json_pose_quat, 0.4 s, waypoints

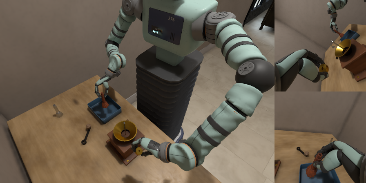R 393 -138 987, 34 37 -86, 73 -68 0, 8, tips 13 28 103, 21 48 105, 6 50 105. L 514 228 1035, 25 -38 -89, -16 89 -42, 20, tips 13 -22 104, 20 -55 105, 5 -54 105. Base. Camera 729 417 1653, -52 -47 -72, -66 75 -1
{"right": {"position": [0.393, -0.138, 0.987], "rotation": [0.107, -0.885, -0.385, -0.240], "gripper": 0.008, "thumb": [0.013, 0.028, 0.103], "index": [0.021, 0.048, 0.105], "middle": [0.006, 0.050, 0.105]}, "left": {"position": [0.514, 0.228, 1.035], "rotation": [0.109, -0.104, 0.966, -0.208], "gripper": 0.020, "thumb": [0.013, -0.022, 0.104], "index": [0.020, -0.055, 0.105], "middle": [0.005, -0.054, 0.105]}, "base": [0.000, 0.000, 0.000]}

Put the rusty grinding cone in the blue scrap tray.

{"right": {"position": [0.388, -0.155, 0.964], "rotation": [0.106, -0.885, -0.385, -0.238], "gripper": 0.000, "thumb": [0.017, 0.045, 0.097], "index": [0.018, 0.038, 0.102], "middle": [0.005, 0.041, 0.101]}, "left": {"rotation": [0.110, -0.105, 0.966, -0.208], "gripper": 0.004, "thumb": [0.015, -0.041, 0.098], "index": [0.018, -0.042, 0.101], "middle": [0.006, -0.047, 0.102]}, "base": [0.000, 0.000, -0.001]}
